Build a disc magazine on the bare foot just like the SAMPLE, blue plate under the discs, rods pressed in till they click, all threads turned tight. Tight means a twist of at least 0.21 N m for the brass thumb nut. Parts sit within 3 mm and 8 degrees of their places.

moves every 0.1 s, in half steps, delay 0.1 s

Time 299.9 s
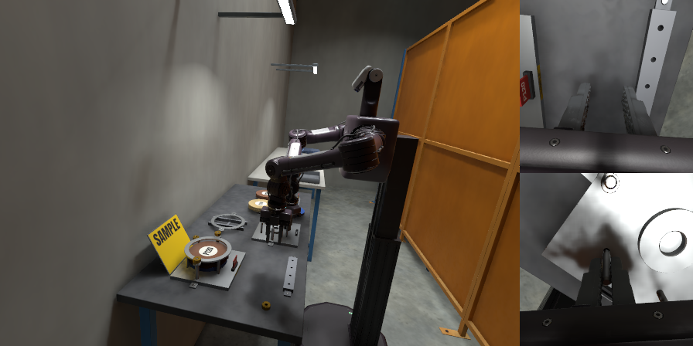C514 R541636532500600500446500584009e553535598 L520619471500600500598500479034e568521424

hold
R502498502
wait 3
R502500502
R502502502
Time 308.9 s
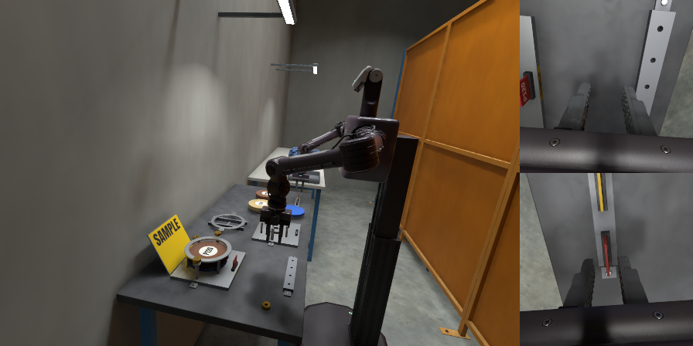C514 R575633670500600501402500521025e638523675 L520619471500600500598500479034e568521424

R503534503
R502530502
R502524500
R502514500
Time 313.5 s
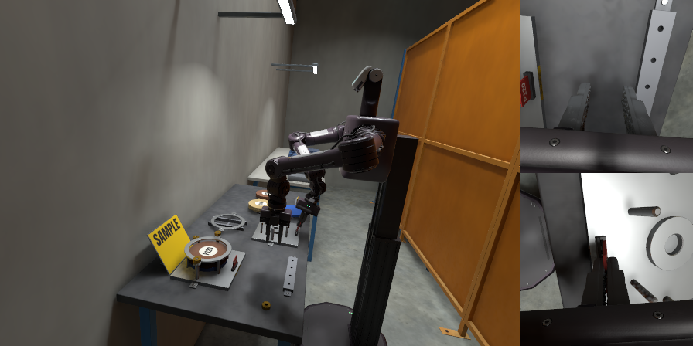C514 R556635542468594495407469519002e555540610 L520619471500600500598500479034e568521424

hold
hold
R503500503
R503500505
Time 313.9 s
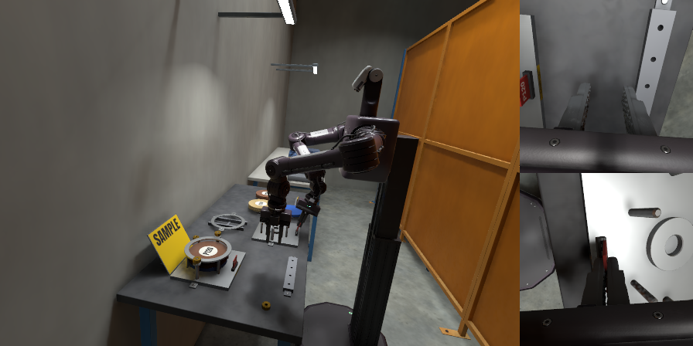C514 R556635542468594495407469519002e555540610 L520619471500600501598500479034e568521424

hold
hold
hold
R502504500
R502508500
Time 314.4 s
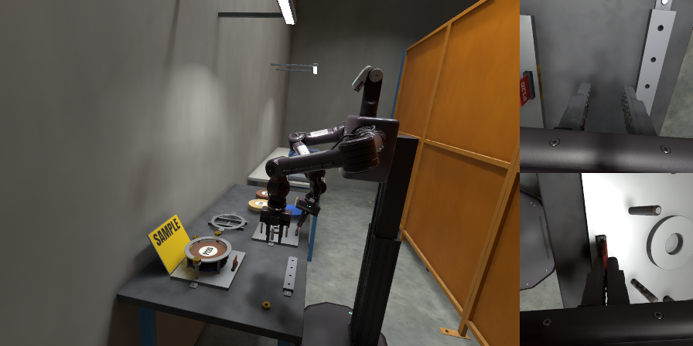C514 R556635542468594495407469519002e555540610 L520619471500600500598500479034e568521424

R502508502498502500500
R502506502
R504504501500500500500
R506502501
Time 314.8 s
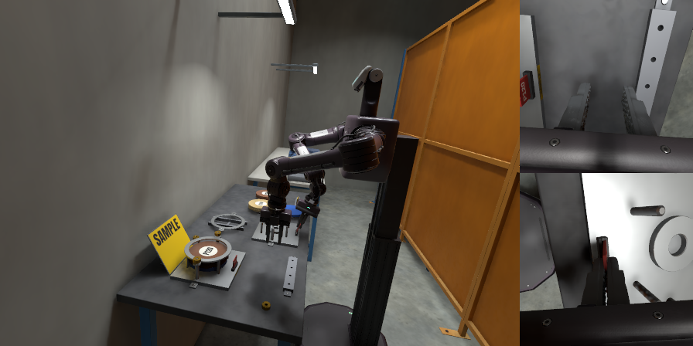C514 R556637542467594495407469520002e555541610 L520619471500600500598500479034e568521424

R506502501499500496500
R504500501498500492500
R505500503496500480500
R503500503494500473500
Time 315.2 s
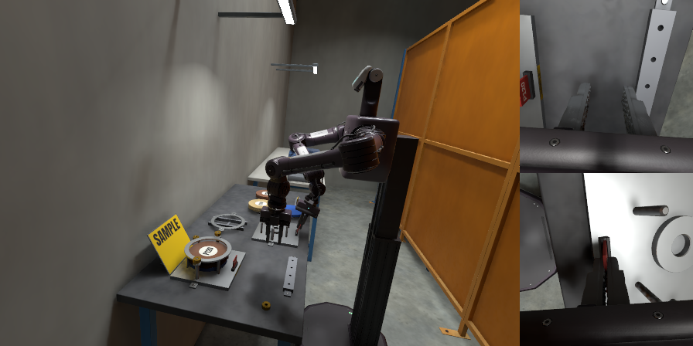C514 R556638542470595494406472520002e555541611 L520619471500600500598500479034e568521424

R502502508493500469500
R500502508493500469500
R501500506493500477500
R502500508497500488500
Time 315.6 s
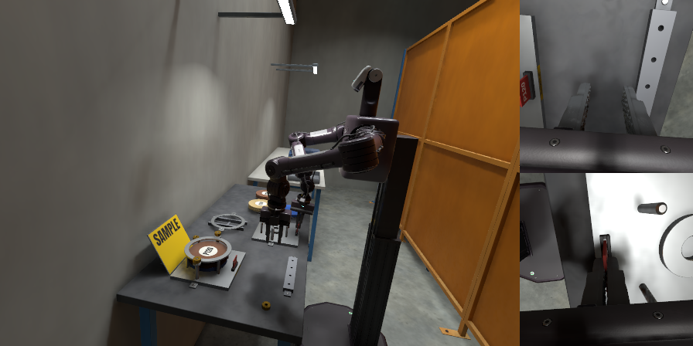C514 R555638543492599490402494521002e557540619 L519619471500600500598500479034e568521424

R503502505509500494500e492494471
R503504503519500494500
R502508502520500496500
R502510502514500497500
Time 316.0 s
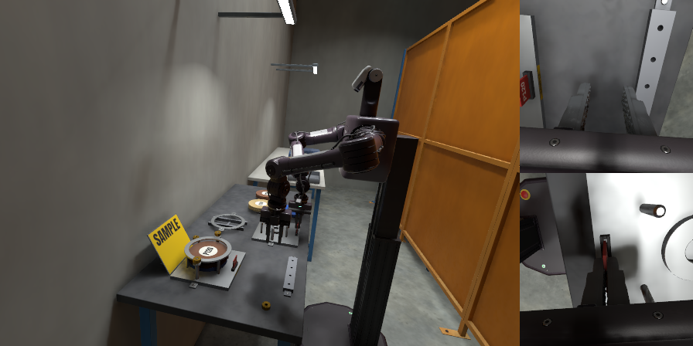C514 R555638543499600494402500521002e555540615 L520619471500600500598500479034e568521424

R502508502
R502506502
R502504502
hold
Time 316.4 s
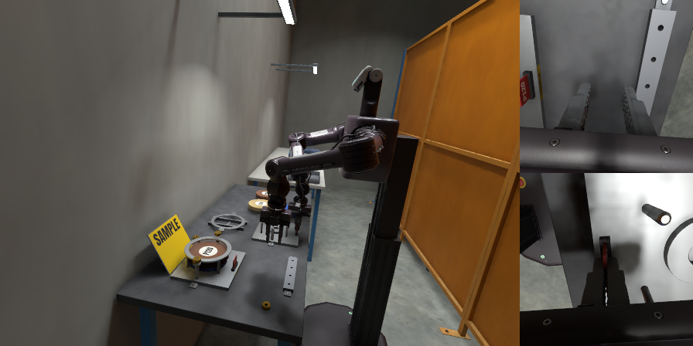C514 R555640543500600500402500521002e555540610 L520619471500600500598500479034e568521424

hold
R504500499500500500514
R504498499 L503498505500500500466
R504484499 L511498522500498500500
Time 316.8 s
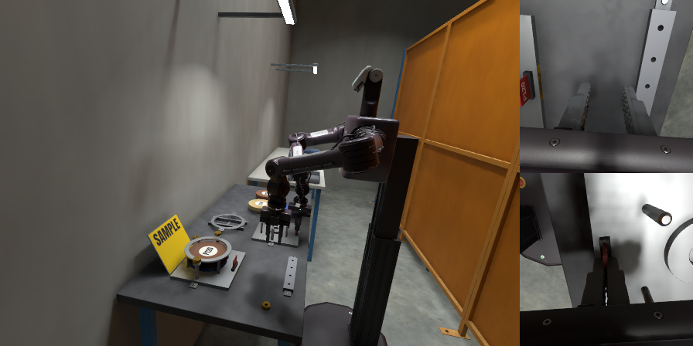C514 R555641543500600500402500521002e555541610 L520619471500600500598500479034e568521424

R502464502 L520500543500496500500
R500446510e492460510 L527502568500492500500
R501440522500500502484e491442514 L534504587500490500500
R500450545500494500500e498446537 L536504596500490500500
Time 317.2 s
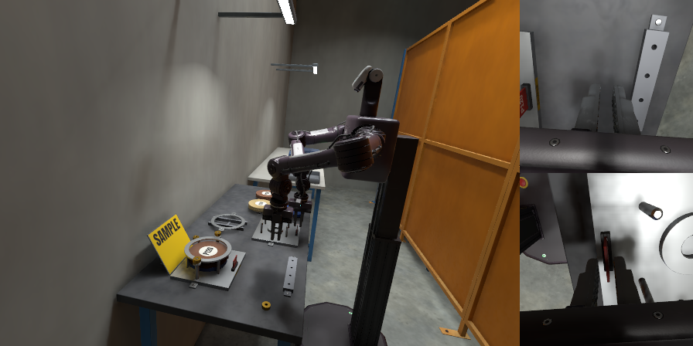C514 R555634543500600500402500521016e554536611 L523620480500600501598500482006e564522426

R501468569500490500500e509464559 L538504598500490500500
R500486584500488500500e517472576 L539504600500490500500
R500496590500486500500 L539502600500490500500
R500498592500488500500 L538504598500490500500e435508576
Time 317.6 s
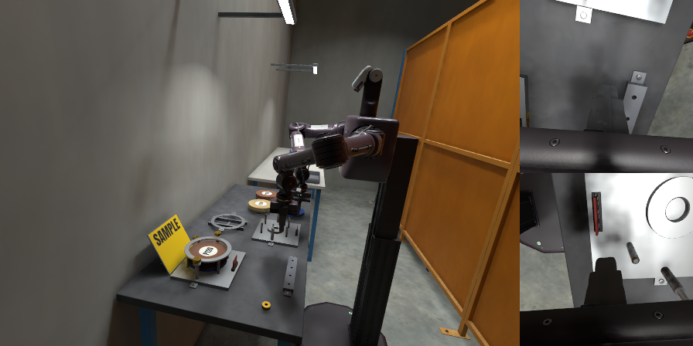C514 R554626557499600500401499515000e556526624 L531621502500600500600500490000e550523437

R502498590500488500500 L538504598500490500500
R502500590502488500500 L540504598500490500500
R500500590502488500500 L538504598500490500500e450514599
R500500590500488500500 L538504598500490500500e455496610
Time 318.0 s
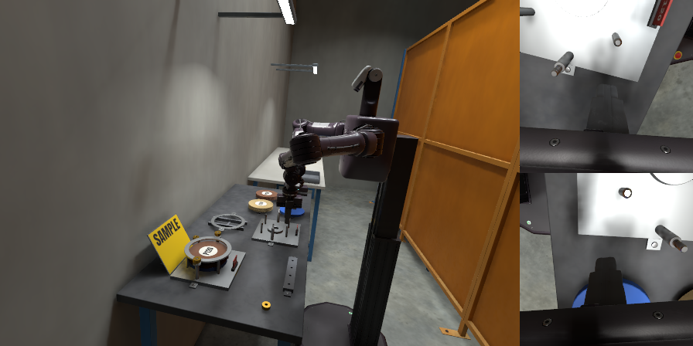C514 R554626577500600500400500505000e564522641 L539622523500600500600500498000e536526456

R500500590500488500500 L538504598500490502500e466498612
R500498590500488500500 L538504598500490502500e477506608
R499498588500488500500 L540504596500490500500e486498612
R501498588500488500500 L538504596502490500500e495496608
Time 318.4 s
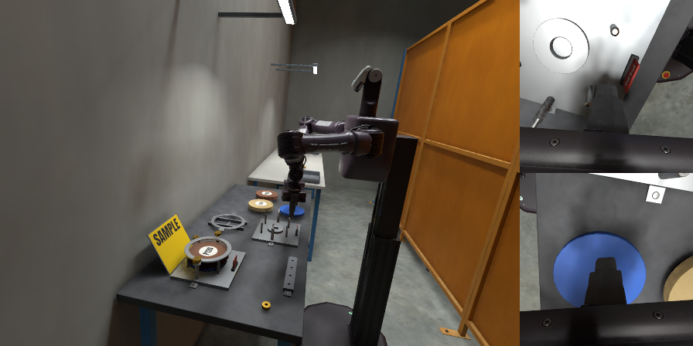C514 R553626597500600500400500496000e577519656 L547623546500600500600500506000e528526481

R501500588500488500500e570506548 L537504594502490500500
R499500588502488502500e566510540 L537504594500490500500
R498500584502488502500e563512533 L537506594500490500500
R500508574500488500500e551516526 L536510588502490500500
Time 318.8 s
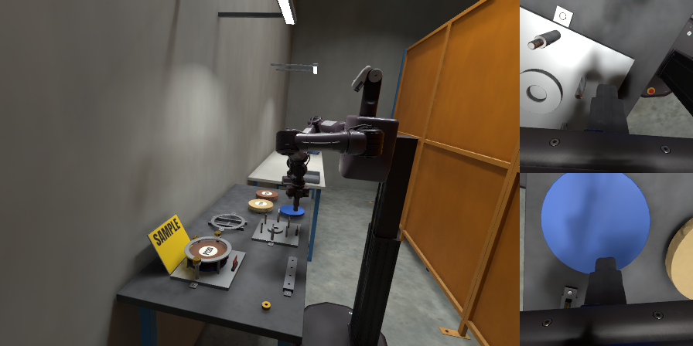C514 R553626618500600500401500486000e592518667 L555625568500600500599500514000e529528505

R501520559500490500500e532516515 L532516577502490500500
R500532535 L520530553
R500540516 L512544526500498502500
R499538504502500500500 L504546509
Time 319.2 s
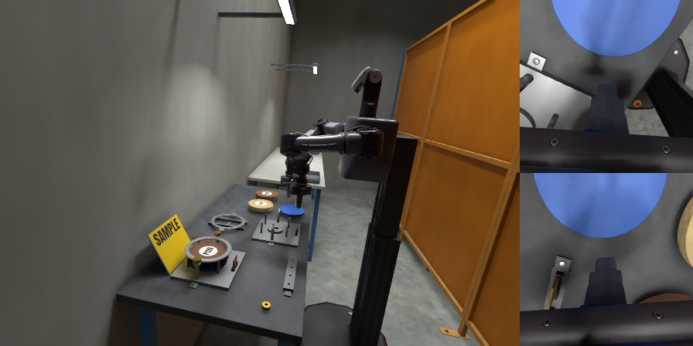C514 R552631631499600499402499480000e601522671 L561629585501600500598500520000e535533522

R500530498 L502538500
R503516495 L502520498502500500500
R503504497
hold
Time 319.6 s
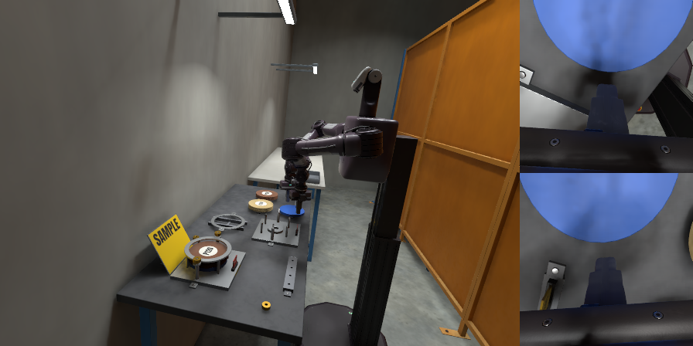C514 R552638632500600500402500480000e599524670 L562637587500600500598500521000e538538524

hold
hold
hold
R499498496 L501500496
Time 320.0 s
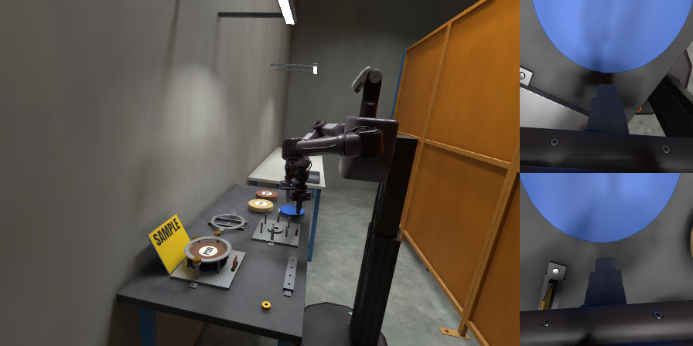C514 R552638632500600500402500480000e599524670 L562637587500600500598500521000e537538524

R501498494 L499500494
R501498494
L501498496
hold
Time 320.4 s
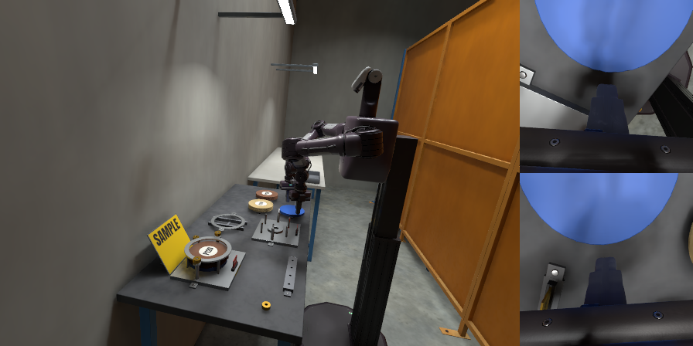C514 R552638631500600500402500480000e598524670 L561638586500600500598500521000e537538523

hold
R502512498 L502512498
R503524497 L502526498
R503530497 L502530500
R501528496 L502530500
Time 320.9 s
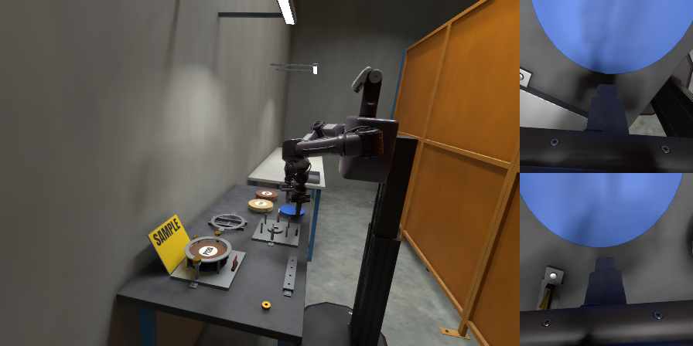C514 R552641631500600500402500480000e597526669 L561641586500600500598500521000e538540524

R500520492 L500522502
R504512489 L499512506e509502512
R504504489 L500504508
R505500487 L500500508
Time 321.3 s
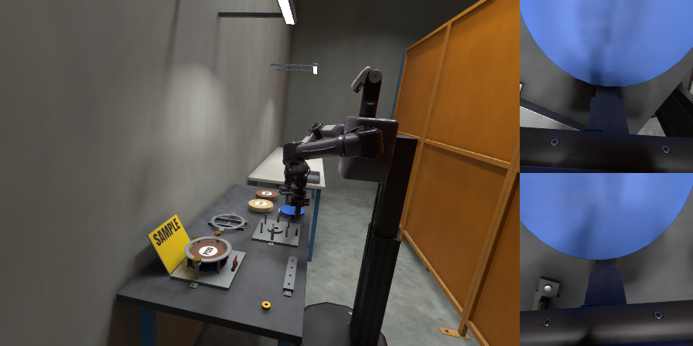C514 R552646630500600500402500480000e595528668 L561646587500600500598500521000e540542525

R505498485 L500500508
R504498483 L499498513
hold
hold
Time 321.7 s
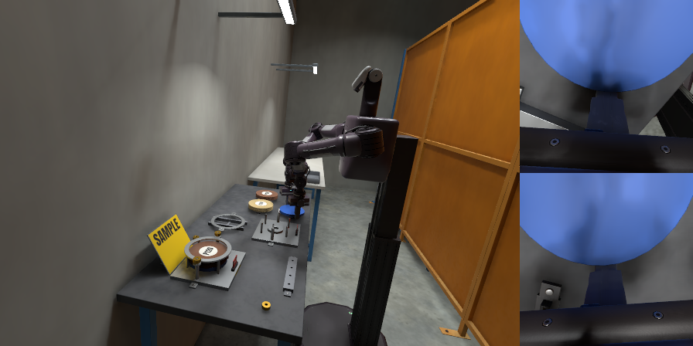C514 R553646630499600502402500480000e594528668 L561646588500600499598500520000e541542527

R504478481 L499478513
R504456481 L499456513
R504438483 L499436515
R506430480 L501428512
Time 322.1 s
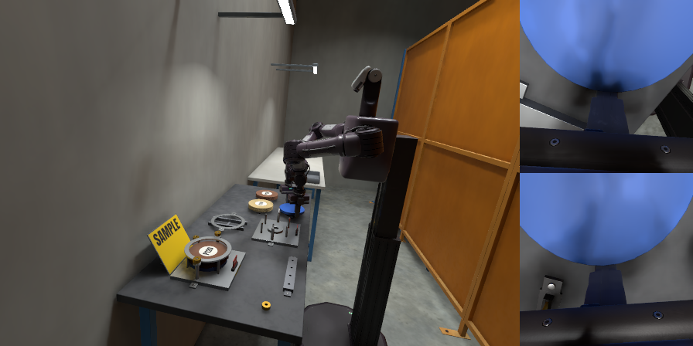C514 R552642630499600502402500480000e596527669 L561642588500600498598500520000e540540527

R503428477 L500426508
R500430471e502472500 L497428503e488458494
R490438455 L487436487e482440482
R482450436 L478446468e475444463
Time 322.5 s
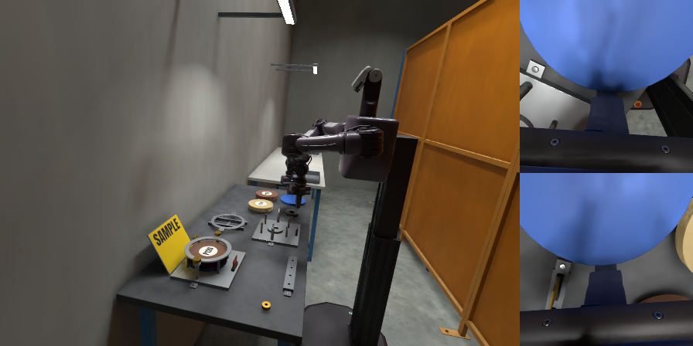C514 R552627628499600502402500480000e599521670 L560628587500600498598500521000e537532524

R473470416 L468466448e472464441
R466484401 L460482433e474482428
R464492395 L457490428e477484423
R465496397 L460494429
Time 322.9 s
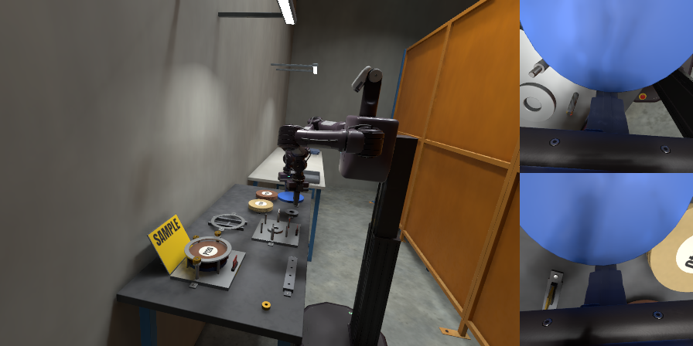C514 R546621615499600502402500480000e587518664 L554621574500600498598500521000e531524511

R465496399 L462494431
R465496399e430504434 L462492431
R465496397 L460492429
R465494397 L460494429
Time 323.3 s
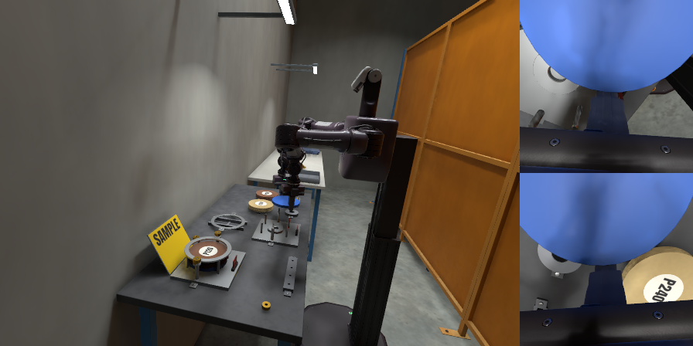C514 R537621596500600502402500480000e572520651 L545621555500600498598500521000e528521492

R465494397 L457494428
R465496399 L458496430
R470502410 L465500442
R477508425 L472506457
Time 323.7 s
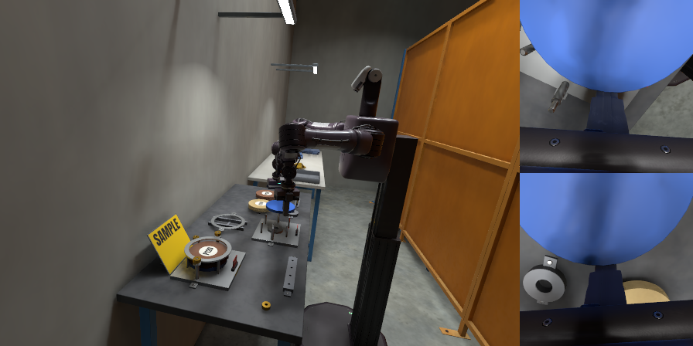C514 R528621578500600502402500480000e560522636 L536621536501600498598500521000e530519472

R489518449 L483516481
R499522469 L492520502
R504514481e495506485 L497512513
R505502485
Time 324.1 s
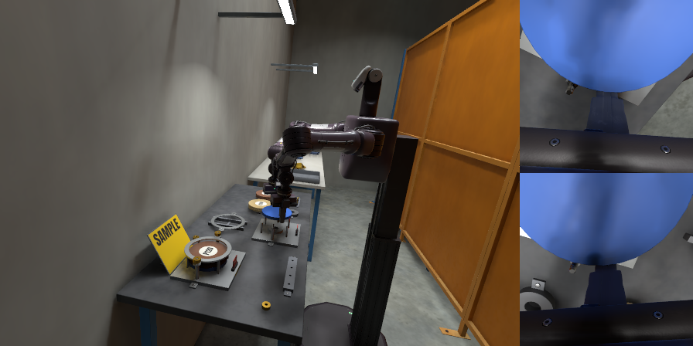C514 R524625569500600502402500480000e557526627 L533625527501600498598500521000e532521464

hold
hold
R507510484 L499508515
R505524485 L500522516
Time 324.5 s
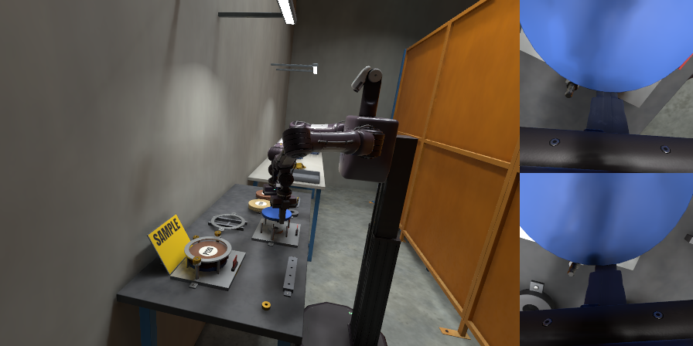C514 R524626569500600502402500480000e556525626 L533626528501600498598500521000e532521464

R505526485 L498522517
R505520485 L498518517
R507514484 L500512516
R507510484 L502510516
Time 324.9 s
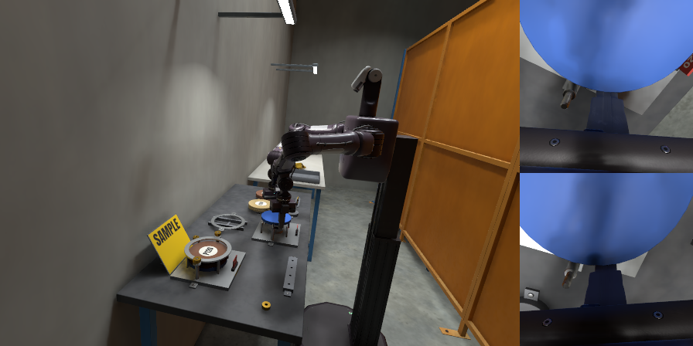C514 R524632569500600502402500480000e556529625 L532632528501600498598500521000e532525465

R507514484 L500514516
R507520484 L497518515
R505524485 L498520517
R505524485 L500520516
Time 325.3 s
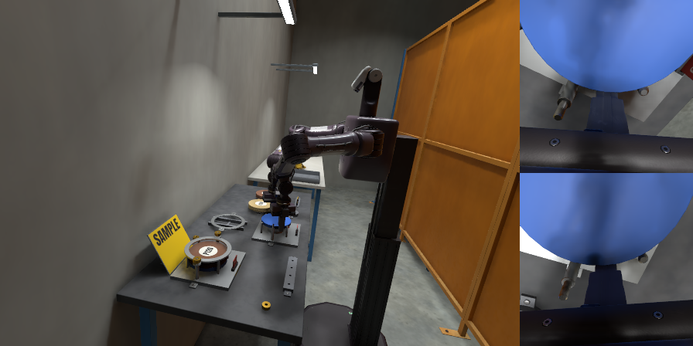C514 R524636569500600502402500480000e556531624 L533636527501600498598500521000e532527466

R505520485 L500518516
R507516484 L500516516
R507514484 L498512517
R507512484 L500508516
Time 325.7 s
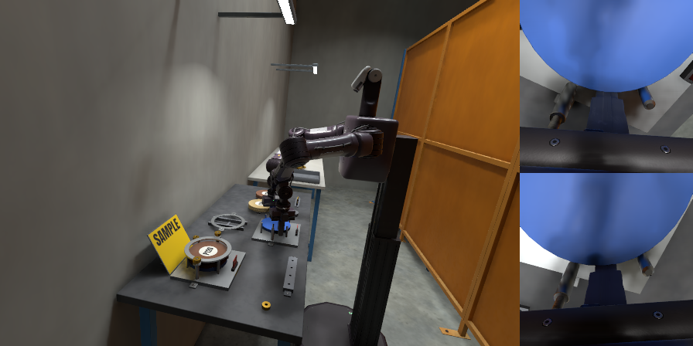C514 R524642569500600502402500480000e556534623 L533642528501600498598500521000e532531468

L500502516
R505498485
hold
hold
R503496493 L500494508e498492502
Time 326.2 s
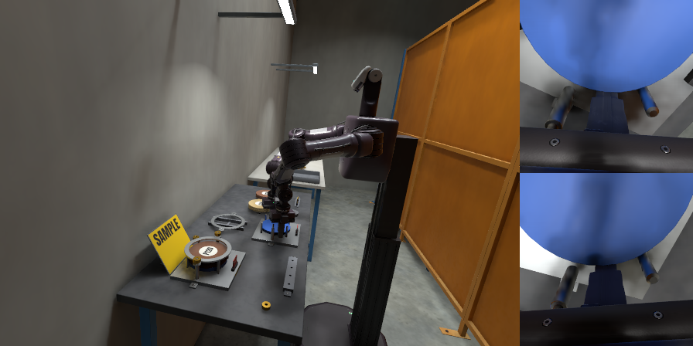C514 R524644569500600502402500480000e556536622 L533644528501600498598500521000e532532468

R502492500 L502492500
R503480503 L502480498
R501466506 L503464495
R501448506 L503446497
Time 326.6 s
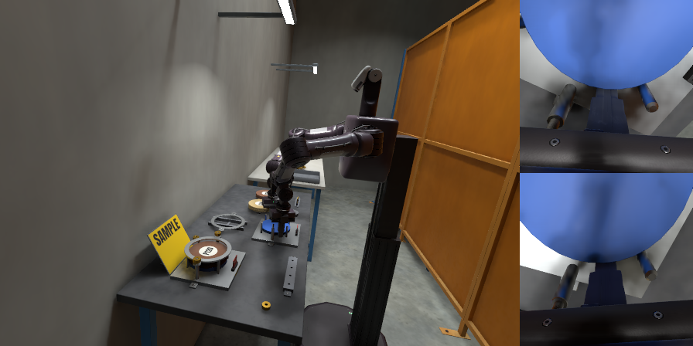C514 R524642569500600500402500480000e557535624 L533642527500600500598500521000e532530466

R502434502e499460513 L504434499
R502428502 L502430502
R502432502 L502432502
R502444502 L502442500
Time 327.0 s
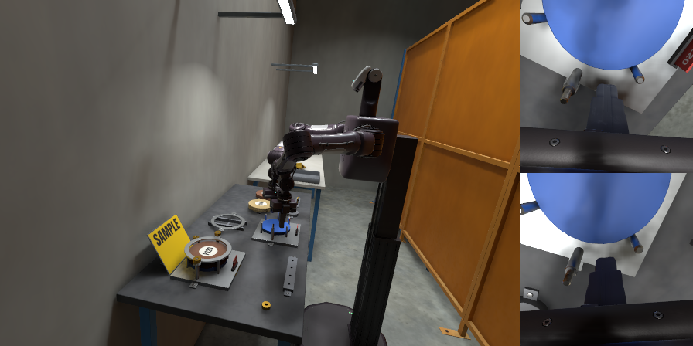C514 R524629570499600500402499480000e557527627 L533629527500600501598500521000e533523462

R502460502 L502458500e500474502
R502478502 L502478502
hold
hold
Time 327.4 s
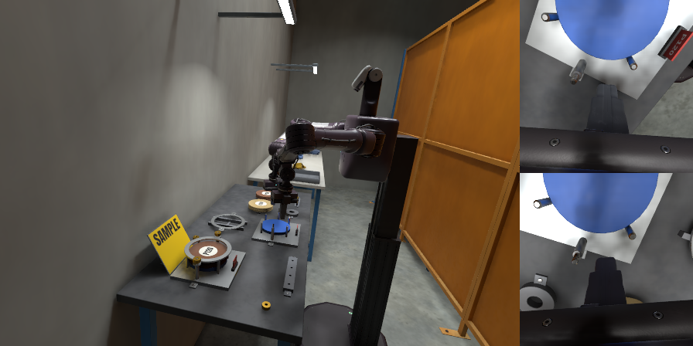C514 R524620570499600500402500480000e557522629 L533619527500600500598500521000e534518461

hold
hold
hold
R505498503 L503498503
R505500505 L505498505
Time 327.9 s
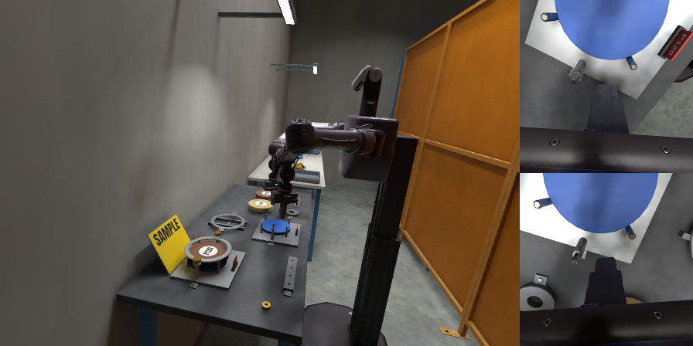C514 R524620570500600500402500480000e557522629 L533620527500600500598500521000e534518461

hold
hold
hold
hold
B503495500
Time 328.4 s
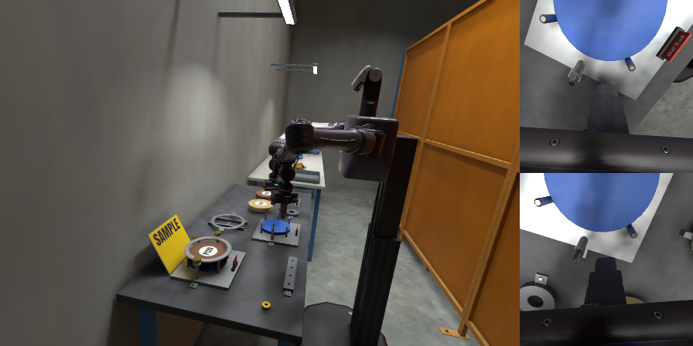C514 R524620570500600500402500480000e557522629 L533619527500600500598500521000e534518461

B509484501
B516472501
L499500513 B521462501
B525455501
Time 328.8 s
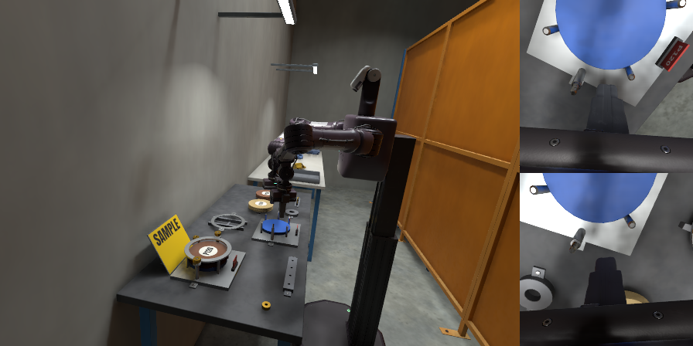C514 R522620575499600501402500479000e555522636 L531619533500600501598500521000e531518469

B528450502
B530448502
R505496493 B529449502
B527452502
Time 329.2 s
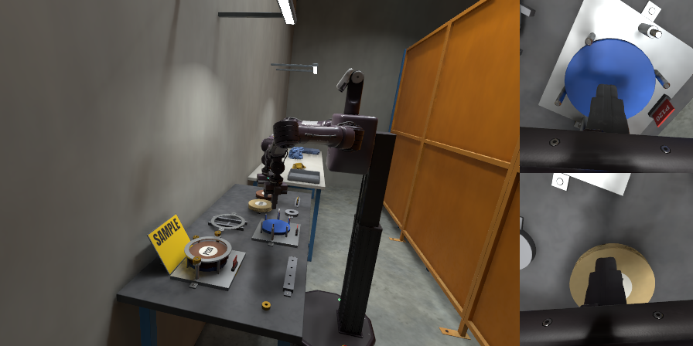C514 R514620601500600500402500479000e547522660 L523620558500600500598500521000e524518492

B523458501
B518467501
B512478500
B506490500
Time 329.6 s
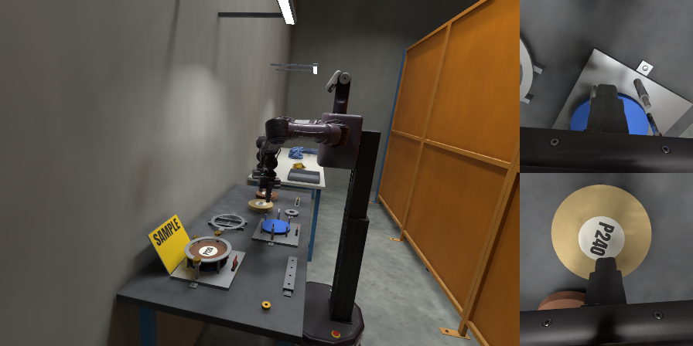C514 R508620621500600500402500479000e540522680 L517620579500600500598500522000e519518512

hold
hold
hold
hold
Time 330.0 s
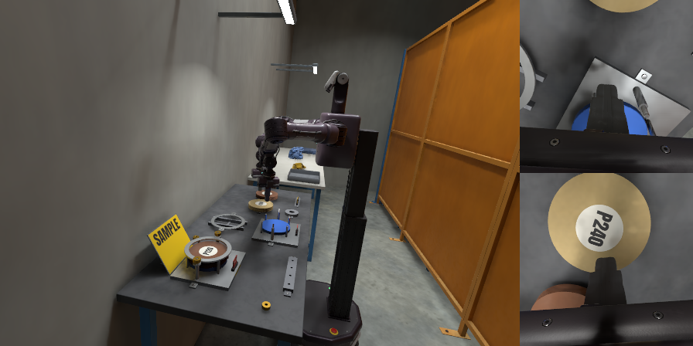C514 R507620622500600500402500478000e539522682 L517619580500600500598500522000e518518514

hold
hold
hold
hold
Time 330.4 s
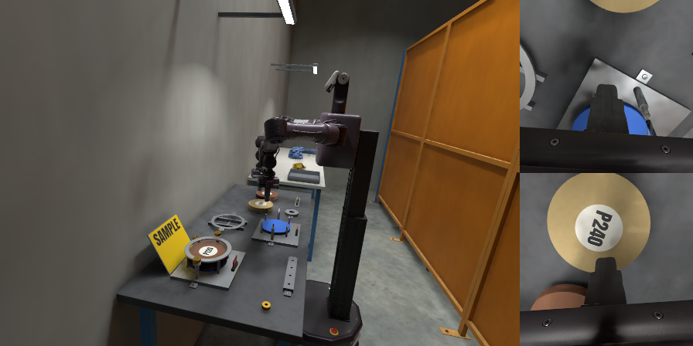C514 R507620623500600500402500479000e540522683 L516620581500600500598500522000e517518514

R506502517 L505502515
R509506541 L508506537
R510510567 L511510563
R514514585 L513512581
